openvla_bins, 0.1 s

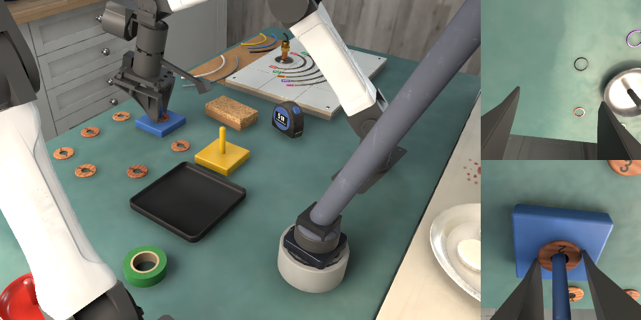R -177 -102 940, -27 74 62, -26 56 -79, 41. L -382 25 607, 0 80 60, -63 47 -62, 75. Camera 505, 3 -81 -59

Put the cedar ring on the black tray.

128 128 128 128 128 128 98 128 128 128 128 128 128 255
